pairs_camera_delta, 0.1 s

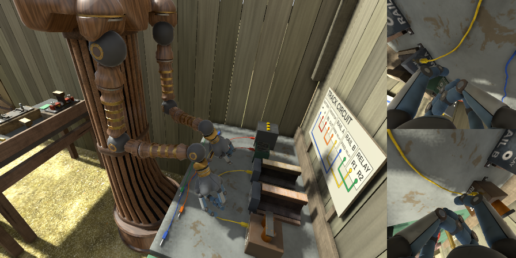R 111 363 848, 35 93 13, 58 -11 -81, 0, tips 0 35 114, 22 0 179, 0 -7 139, -22 0 179. L 211 179 1131, 52 66 54, -84 52 17, 0, tips 0 -35 114, 22 0 179, 0 7 139, -22 0 178. Base. Camera 860, 4 -83 -55

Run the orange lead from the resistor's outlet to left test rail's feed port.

R: position x=-29 y=-10 z=+7 rotation rx=+0.8 ry=+7.3 rz=+6.3 thumb thumb_x=+0 thumb_y=-1 thumb_z=+7 index index_x=+0 index_y=+0 index_z=+0 middle middle_x=+0 middle_y=-7 middle_z=-10 ring ring_x=-1 ring_y=-1 ring_z=+0 | L: position x=-27 y=-15 z=+16 rotation rx=+0.2 ry=-8.8 rz=-3.8 thumb thumb_x=+0 thumb_y=+1 thumb_z=+7 index index_x=+0 index_y=+0 index_z=-1 middle middle_x=+0 middle_y=+8 middle_z=-13 ring ring_x=-1 ring_y=+0 ring_z=+1 | base forward=+0 left=+0 turn_left=+0.0
